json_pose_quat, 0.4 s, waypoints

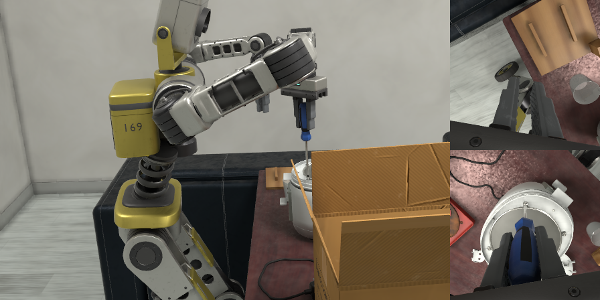R 359 -62 324, 1 -2 -100, -69 73 -2, 24. L 290 391 243, -1 0 -100, 69 -73 0, 15. Base. Camera 128 -1618 817, 1 94 -33, 100 -4 -7
{"right": {"position": [0.359, -0.062, 0.324], "rotation": [0.004, -0.371, 0.929, -0.011], "gripper": 0.024}, "left": {"position": [0.290, 0.391, 0.243], "rotation": [0.001, -0.929, -0.370, 0.003], "gripper": 0.015}, "base": [0.000, 0.000, 0.000]}

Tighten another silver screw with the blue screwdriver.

{"right": {"position": [0.362, -0.061, 0.319], "rotation": [-0.002, 0.069, 0.998, -0.010], "gripper": 0.000}}
